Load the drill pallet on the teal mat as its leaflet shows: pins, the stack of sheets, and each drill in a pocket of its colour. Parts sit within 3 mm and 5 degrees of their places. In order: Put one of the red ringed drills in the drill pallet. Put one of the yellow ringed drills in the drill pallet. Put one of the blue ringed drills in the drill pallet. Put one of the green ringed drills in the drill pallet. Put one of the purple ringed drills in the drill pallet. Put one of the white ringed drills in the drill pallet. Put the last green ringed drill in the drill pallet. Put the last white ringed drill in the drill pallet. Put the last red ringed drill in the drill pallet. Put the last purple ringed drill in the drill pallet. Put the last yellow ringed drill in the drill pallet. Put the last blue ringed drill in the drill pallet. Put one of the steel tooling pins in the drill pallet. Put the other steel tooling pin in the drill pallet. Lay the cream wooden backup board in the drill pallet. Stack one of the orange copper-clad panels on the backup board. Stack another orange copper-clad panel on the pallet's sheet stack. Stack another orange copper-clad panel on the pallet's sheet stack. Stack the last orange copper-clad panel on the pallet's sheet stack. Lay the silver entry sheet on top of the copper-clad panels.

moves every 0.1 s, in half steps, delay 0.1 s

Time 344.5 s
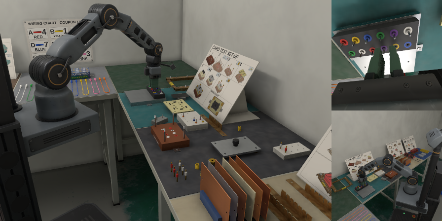C523 R489621609500600500532500405013e442527554

R558500410
R559500408
R558500410
R558500410
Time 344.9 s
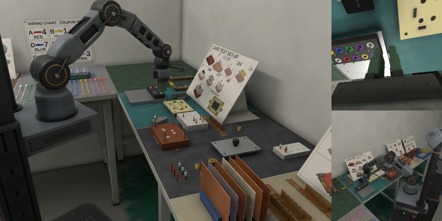C523 R502621588500600500532500405013e448523543

R558500410
R558500409
R558500410
R558500410
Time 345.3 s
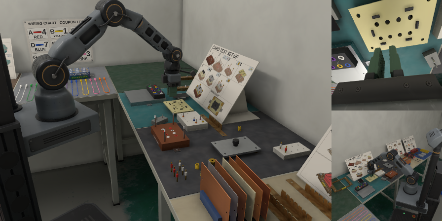C523 R514621569500600500532500405013e454522535

R558500410499502498500
R558500410
R557500413
R558500410
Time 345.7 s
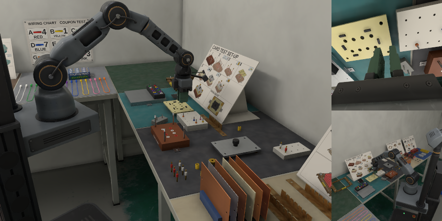C523 R526621551500600500531500405013e459524526

R559500408
R558500410
R557502413
R551508419
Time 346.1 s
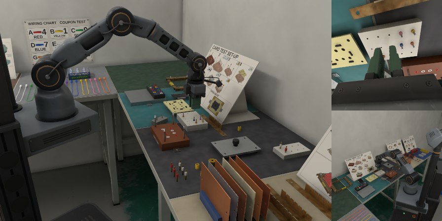C523 R537621534500600500531500405013e464528519

R536520443
R519528470
R507520489
hold
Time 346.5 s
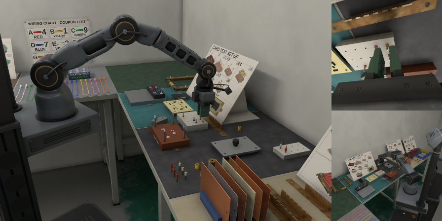C523 R544625524500600500531500405013e469535514

hold
R501500502
hold
hold
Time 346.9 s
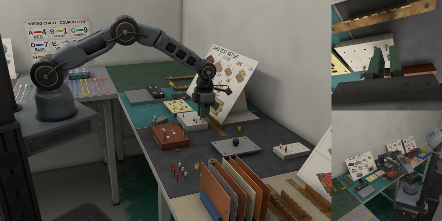C523 R544625524500600500531500405013e469535514

R500510500
R500522500
R500528500
R500522500
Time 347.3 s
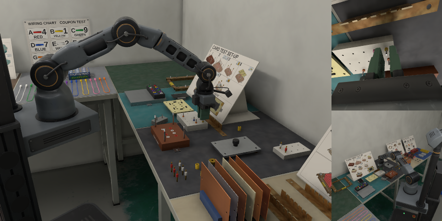C523 R544628524500600500531500405013e470536514

R500512500
R500504500
hold
R500500500500500500486
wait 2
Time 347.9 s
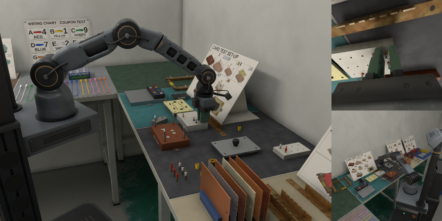C523 R544630524500600500531500405013e471538514

hold
hold
hold
R500494500
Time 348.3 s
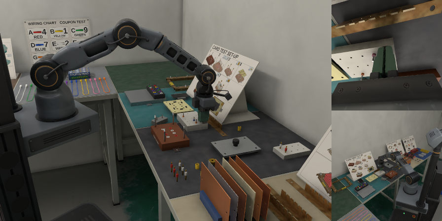C523 R544630524500600500531500405001e471538514

R498472501
R497448503
R489430517
R477428533
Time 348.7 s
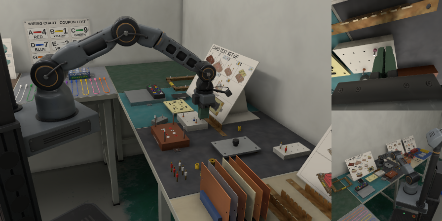C523 R543625524501600500531500405001e469535514

R461452558
R447482579
R440500590
R437500593
